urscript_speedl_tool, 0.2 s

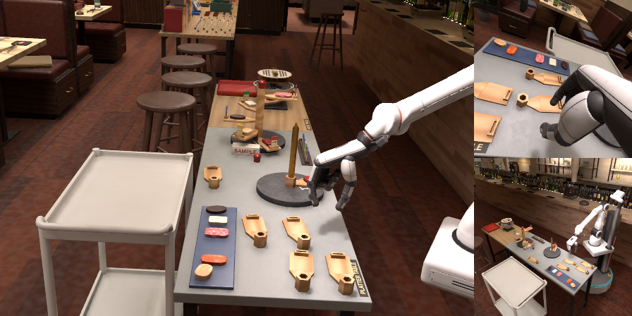R 292 679 1320, -7 97 -22, -96 -1 29, 27, tips 21 33 176, 22 100 178, 9 62 105, -14 57 94, -30 55 85. Base. Camera 789, 2 39 92, 100 -5 0

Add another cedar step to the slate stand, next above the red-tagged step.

speedl(in_tool([0.206, -0.056, 0.084, 0.23, 0.21, -0.64]), a=5)
rq_move(205)
set_thumb([0.000, 0.000, 0.000])
set_index([0.000, 0.000, 0.000])
set_middle([0.000, 0.000, 0.000])
set_ring([0.000, 0.000, 0.000])
set_little([0.000, 0.000, 0.000])
set_base([0.000, 0.000, 0.00])
